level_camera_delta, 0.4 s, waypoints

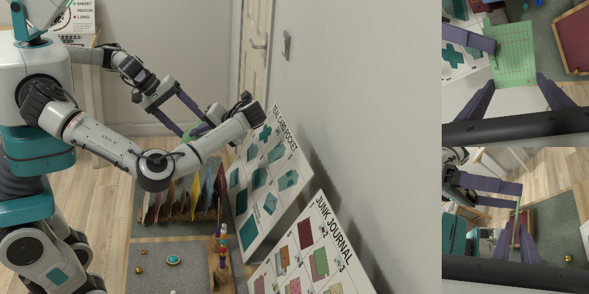R -55 692 1339, -58 56 59, 69 72 -1, 17. L -76 700 1424, 69 72 0, -71 68 18, 89. Base. Camera 865, 1 48 88, 100 -2 0

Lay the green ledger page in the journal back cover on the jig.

R516481472499500498500 L493502500500498506490 B500500500
